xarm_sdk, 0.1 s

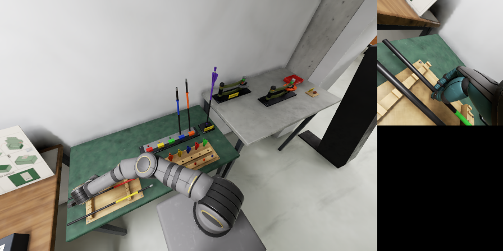R 442 449 28, 0 0 -100, 100 1 0, 5, tips 13 30 105, 18 48 105, 4 48 104. Base. Camera 9 127 823, 59 -28 -76, -43 -90 0
arm.set_servo_cartesian([441.8, 449.0, 28.0, 179.9, -0.2, 90.8])
arm.set_gripper_position(54)
arm.move_thumb(12.6, 30.2, 105.4)
arm.move_index(17.7, 47.8, 104.6)
arm.move_middle(4.1, 47.9, 104.1)
base.move(0.0, 0.0, 0.0)

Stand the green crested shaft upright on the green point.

arm.set_servo_cartesian([442.1, 448.7, 27.9, 179.9, -0.2, 90.8])
arm.set_gripper_position(0)
arm.move_thumb(12.6, 47.2, 99.4)
arm.move_index(17.2, 41.8, 102.3)
arm.move_middle(4.2, 42.5, 101.8)
base.move(0.1, 0.0, 0.0)
